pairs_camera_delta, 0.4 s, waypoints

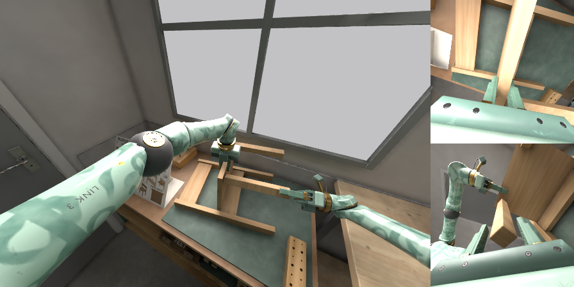R 250 185 547, -96 -16 23, 16 34 93, 62. L 43 106 638, 0 79 61, 96 17 -23, 20. Base. Head 3 36. Camera 735, 0 -81 -59

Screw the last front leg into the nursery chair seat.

R: position x=+0 y=+0 z=+1 rotation rx=+22.9 ry=+4.1 rz=-5.5 grip=-62 | L: position x=+0 y=+1 z=+1 rotation rx=+0.0 ry=+0.0 rz=+0.2 grip=-20 | base forward=+0 left=+0 turn_left=+0.0
